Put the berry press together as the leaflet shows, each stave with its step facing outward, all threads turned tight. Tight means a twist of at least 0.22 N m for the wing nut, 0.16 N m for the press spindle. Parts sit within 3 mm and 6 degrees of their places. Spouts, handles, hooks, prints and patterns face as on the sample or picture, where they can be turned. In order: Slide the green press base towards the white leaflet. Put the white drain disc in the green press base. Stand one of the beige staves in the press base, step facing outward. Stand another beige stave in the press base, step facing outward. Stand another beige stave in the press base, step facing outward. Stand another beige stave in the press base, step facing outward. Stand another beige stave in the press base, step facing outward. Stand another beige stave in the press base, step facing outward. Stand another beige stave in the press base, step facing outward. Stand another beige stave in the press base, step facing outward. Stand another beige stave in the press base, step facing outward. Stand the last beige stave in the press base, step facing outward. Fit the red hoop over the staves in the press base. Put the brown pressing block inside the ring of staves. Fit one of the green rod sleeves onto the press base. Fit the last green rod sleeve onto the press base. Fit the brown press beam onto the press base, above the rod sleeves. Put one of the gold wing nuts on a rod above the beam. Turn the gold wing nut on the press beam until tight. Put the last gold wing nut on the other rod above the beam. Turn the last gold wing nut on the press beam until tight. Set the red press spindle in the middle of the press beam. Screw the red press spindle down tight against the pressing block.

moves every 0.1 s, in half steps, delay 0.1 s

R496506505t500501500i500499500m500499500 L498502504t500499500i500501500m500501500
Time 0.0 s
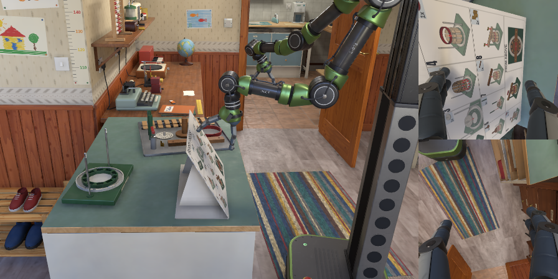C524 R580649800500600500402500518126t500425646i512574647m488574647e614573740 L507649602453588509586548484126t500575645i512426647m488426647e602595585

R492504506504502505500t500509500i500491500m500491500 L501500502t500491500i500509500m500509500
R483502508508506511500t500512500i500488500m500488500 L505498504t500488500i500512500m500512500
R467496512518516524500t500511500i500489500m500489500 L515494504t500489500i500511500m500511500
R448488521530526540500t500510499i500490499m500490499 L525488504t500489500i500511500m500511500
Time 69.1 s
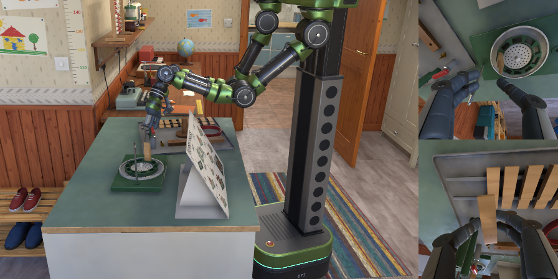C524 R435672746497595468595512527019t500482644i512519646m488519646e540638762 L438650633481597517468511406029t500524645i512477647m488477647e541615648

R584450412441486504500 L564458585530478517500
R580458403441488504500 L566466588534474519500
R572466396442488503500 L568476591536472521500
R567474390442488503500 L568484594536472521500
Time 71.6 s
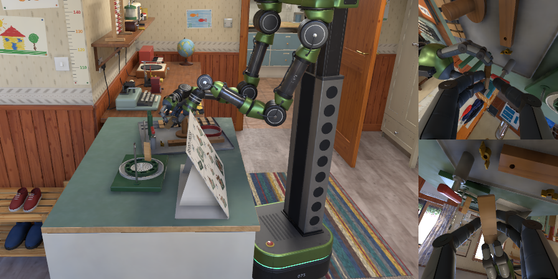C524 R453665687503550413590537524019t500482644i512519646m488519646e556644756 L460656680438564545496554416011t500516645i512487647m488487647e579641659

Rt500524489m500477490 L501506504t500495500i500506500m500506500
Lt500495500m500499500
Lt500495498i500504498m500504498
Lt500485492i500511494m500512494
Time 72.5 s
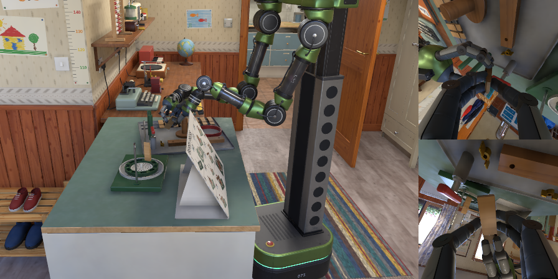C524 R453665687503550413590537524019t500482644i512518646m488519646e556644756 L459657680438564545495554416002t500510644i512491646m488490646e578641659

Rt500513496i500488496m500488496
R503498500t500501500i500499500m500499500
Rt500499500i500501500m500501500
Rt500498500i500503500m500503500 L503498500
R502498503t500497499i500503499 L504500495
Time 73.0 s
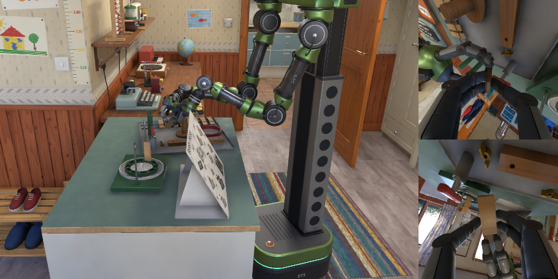C524 R453664687503550413590537524024t500480645i512521647m488521647e556644756 L459657680438564545496554416002t500510644i512491646m488490646e578641659

R503496508 L506500488
R501494522t500499500i500501500m500501500 L512492473496508501500
R499490538t500499500i500501500 L519478456489518498500
R492492559t500499501m500501500 L526456441478532497500
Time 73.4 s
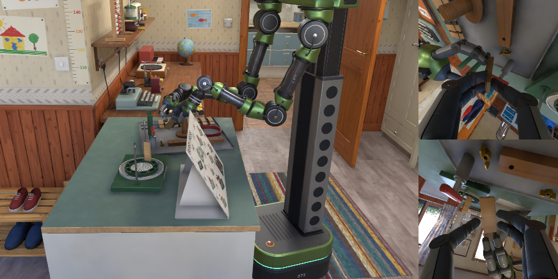C524 R453664689503550413590537524028t500478644i512523646m488522647e556644756 L460656678439565546494553416002t500510644i512491646m488490646e579641659

R485500576t500498501i500501500m500501500 L530436430467546492500
R477510590504502499500m500501500 L530422423461556492500
R472518596512504499500 L526416418457562490500
R469522598524506499500 L516424408456566488500
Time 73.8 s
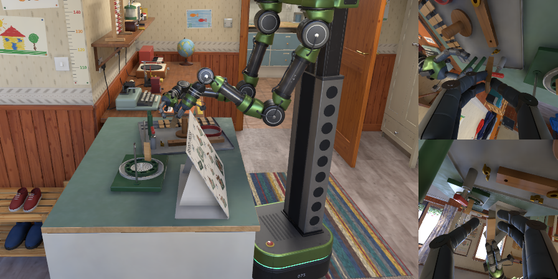C524 R449664704502551414590536524031t500476645i512524646m488523647e554643759 L465645665456577547470536412002t500510644i512491646m488490646e573639655

R469524598538508497500t500499500 L503438398453568488500
R469526598552510496500 L487462390453570488500
R468526597559512496500 L469492386452570489500
R468528597564512495500 L452522389454568489500
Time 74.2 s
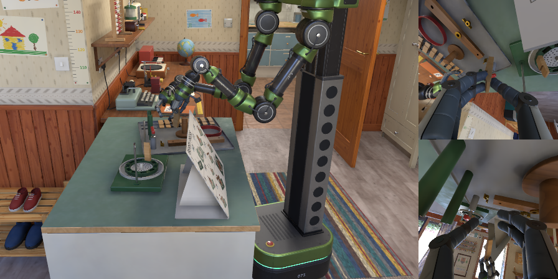C524 R444668718500568426592530527031t500475645i512524646m488524647e551642761 L465637650476589539443520420002t500510644i512491646m488490646e564634651

R466526595564514495500 L438548397458560491500
R468530594565514494500 L430568410467546492500
R467530592565514494500 L427584422479530496500
R468532591565514494500 L431588434
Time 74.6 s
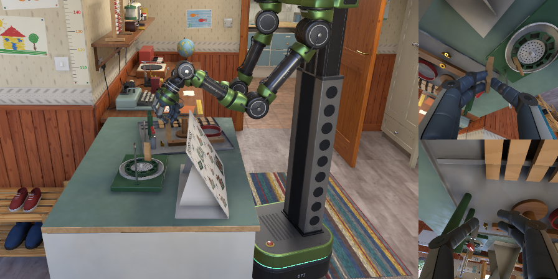C524 R438674734498589455594517529032t500475645i512524646m488524647e546641762 L455645633492597524420509440002t500510644i512491646m488490646e554627645

R467534590564512495500 L439584446494506502500
R473540580558512497500 L452572459
R476544565548510497500 L462558469
R488542544536508498500 L473546478t500478488i500522488m500522489
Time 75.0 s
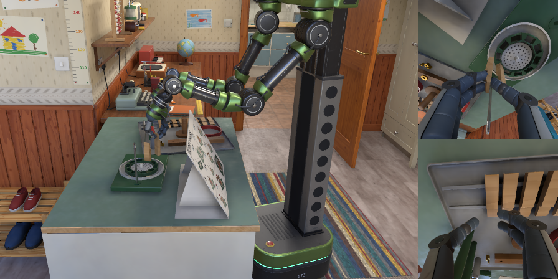C524 R432681750499600491597503525032t500475645i512524646m488524647e539638760 L443659623494598521418507444002t500510644i512491646m488490646e548621641

R494532525 L481530484
R500522510 L490520490
R502512503
L502504499
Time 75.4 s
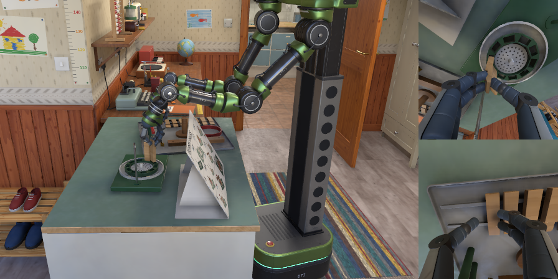C524 R431685754500600500597501523032t500475645i512524646m488524647e538638760 L440663621493598521418507443002t500510644i512491646m488490646e546619640

hold
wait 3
R506502501 L504502499502498499500
R508506501 L504502499503498498500
R508508501 L506502498503498498500
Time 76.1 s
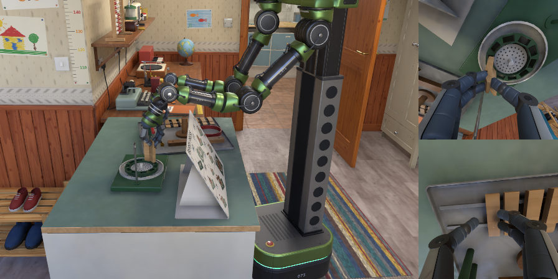C524 R431686754499600500597501523032t500475645i512524646m488524647e538638760 L440663621493598521418506443002t500510644i512491646m488490646e546619640

R511510502500502500500 L506502498503498498500
R511510502 L507504500503498498500
R511510502502502499500 L507506500
R508512501 L506508501
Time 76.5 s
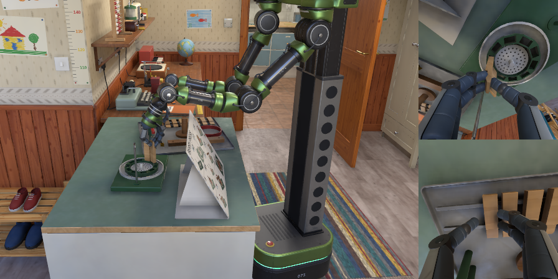C524 R432687754500600500597500522032t500475645i512524646m488524647e540638760 L440664621495597523419509442002t500510644i512491646m488490646e545618639

R506512501 L504508499
R504514499m500501500 L504510499
R504498499 L506498501
Ri500501501
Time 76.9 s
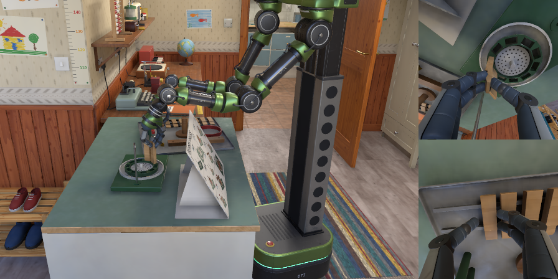C524 R433688754500600501598500522030t500475645i512523646m488522646e540638760 L441665620495597523419510442002t500510644i512491646m488490646e545618639

R503496500i500502501m500503501
Rm500501500
hold
hold
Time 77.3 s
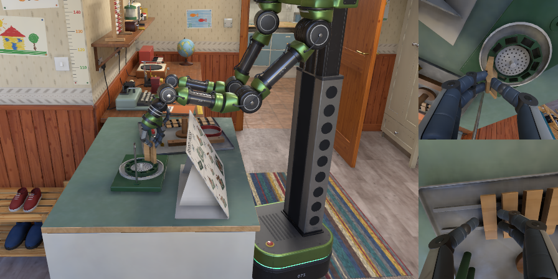C524 R433688754500600500598500522032t500475645i512524647m488524646e540638760 L441665621495597523419510442002t500510644i512491646m488490646e545618639

L503498500
L503496500
L503494500
L503492500t500479489i500523488
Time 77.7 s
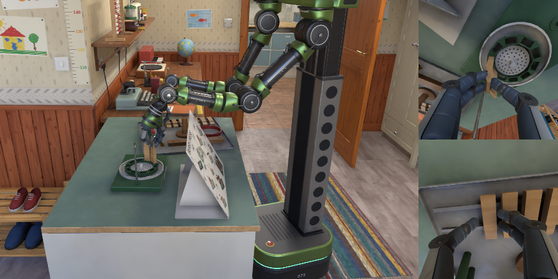C524 R433688754500600500598500522032t500475645i512524647m488524646e540638760 L441664621495597523419510442002t500510644i512491646m488490646e545618639

hold
hold
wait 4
R506502501500502500500 L506500501
R506504501
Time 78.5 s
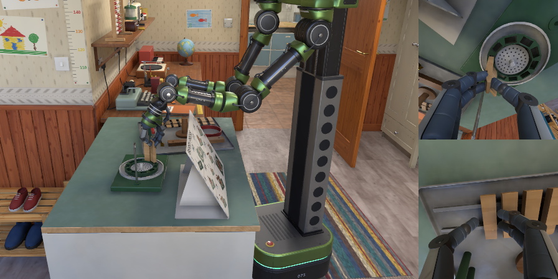C524 R433688754500600500598500522032t500475645i512524647m488524646e540638760 L440663621495597523419510442002t500510644i512491646m488491646e545618639

R507508500 L507502500
R504510499 L507504500
R502512499 L506508501
R504498499 L506498501
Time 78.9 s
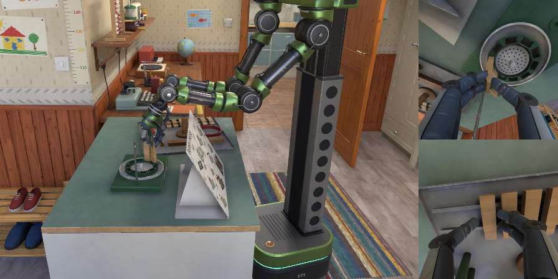C524 R433688754500600501598500521031t500475645i512523646m488523646e540638760 L441664621495597523419510442002t500510644i512491646m488491646e545618639

Ri500501501m500501501
hold
hold
hold
